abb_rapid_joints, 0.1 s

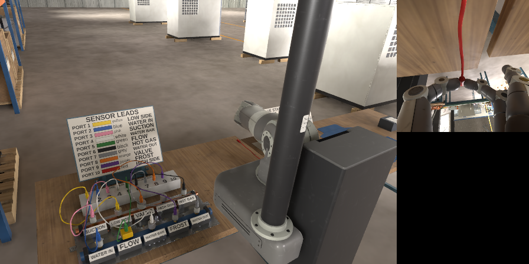R joints 20 101 -62 58 19 86 12, 328 -503 53, -63 -2 -78, -13 -98 13, 6, tips 0 -18 158, 30 95 176, 0 12 161, -30 107 171. Torso joints 982. Base. Camera -367 541 898, 76 -47 -45, -51 -86 3
MoveAbsJ [20.3,100.7,-62.1,58.3,19.0,85.8,12.1], vmax, fine, tool0;
g_MoveTo 6.0;
Set_thumb [0.0,-17.5,158.0];
Set_index [30.3,95.1,176.5];
Set_middle [0.0,11.8,160.8];
Set_ring [-30.3,107.4,170.7];
Set_torso [982.3];
Set_base [0.0,0.0,0.0];

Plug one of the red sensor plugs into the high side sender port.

MoveAbsJ [15.7,96.9,-61.4,66.2,19.4,81.8,9.0], vmax, fine, tool0;
g_MoveTo 0.0;
Set_thumb [0.0,-10.4,153.9];
Set_index [30.3,95.0,176.6];
Set_middle [0.0,-2.1,152.8];
Set_ring [-30.3,107.7,170.7];
